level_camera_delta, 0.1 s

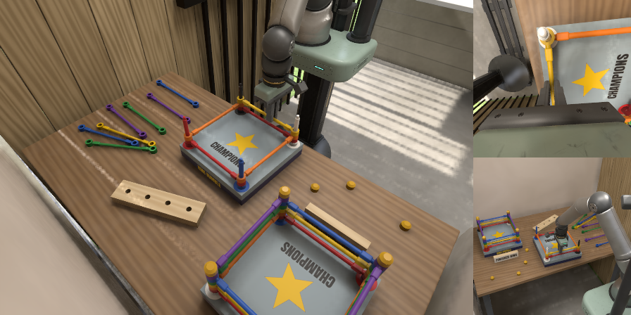R 92 549 657, 0 100 1, -71 1 -70, 8. Base. Camera 654, -2 74 67, 100 2 0

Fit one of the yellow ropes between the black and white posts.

R500500500500500500512 B500500500
